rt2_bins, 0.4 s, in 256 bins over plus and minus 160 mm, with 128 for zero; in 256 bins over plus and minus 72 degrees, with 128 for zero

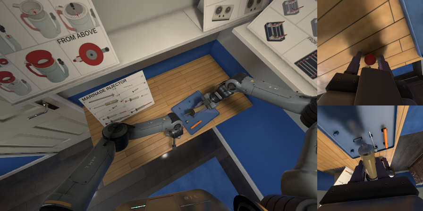R 426 -316 148, -15 47 -87, -96 -29 1, 32. L 297 -118 16, 0 0 -100, -35 -94 0, 52. Base. Head -9 69. Camera 215 -8 873, 36 -5 -93, -15 -99 0

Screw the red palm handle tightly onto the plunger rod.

0 128 128 128 128 128 128 255 128 128 128 128 128 128 241 128 128 128 128 128
